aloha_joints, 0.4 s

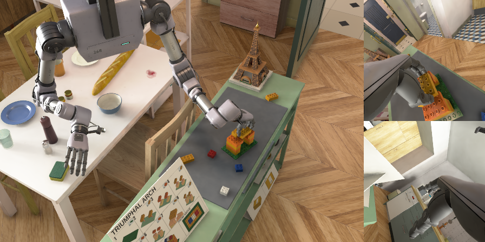R joints -17 17 137 152 53 -161, 454 -291 1103, 54 -45 -71, 79 -1 61, 96, tips 15 -12 123, 26 105 124, 5 106 125, -16 106 122, -40 102 103. L joints 11 13 81 -23 -100 102, 425 473 925, 2 -1 -100, 31 -95 1, 57, tips 14 -12 124, 24 -84 125, 5 -84 125, -12 -42 56, -28 -40 51. Torso joints 604. Base. Camera 1493 -301 2356, -63 27 -72, 42 91 -3
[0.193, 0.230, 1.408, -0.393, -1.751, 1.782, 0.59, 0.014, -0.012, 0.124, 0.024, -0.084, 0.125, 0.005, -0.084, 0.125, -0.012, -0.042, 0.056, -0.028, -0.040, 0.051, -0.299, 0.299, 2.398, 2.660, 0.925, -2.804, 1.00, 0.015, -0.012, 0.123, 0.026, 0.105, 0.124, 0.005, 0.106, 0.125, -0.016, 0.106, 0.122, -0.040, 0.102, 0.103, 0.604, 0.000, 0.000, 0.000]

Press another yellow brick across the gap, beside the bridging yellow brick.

[0.191, 0.219, 1.361, -0.404, -1.707, 1.810, 0.44, 0.019, -0.058, 0.110, 0.022, -0.058, 0.121, 0.005, -0.061, 0.119, -0.012, -0.042, 0.056, -0.027, -0.040, 0.051, -0.299, 0.300, 2.398, 2.660, 0.926, -2.803, 1.00, 0.015, -0.012, 0.123, 0.026, 0.105, 0.124, 0.005, 0.106, 0.125, -0.016, 0.106, 0.122, -0.040, 0.102, 0.103, 0.604, 0.000, 0.000, 0.000]
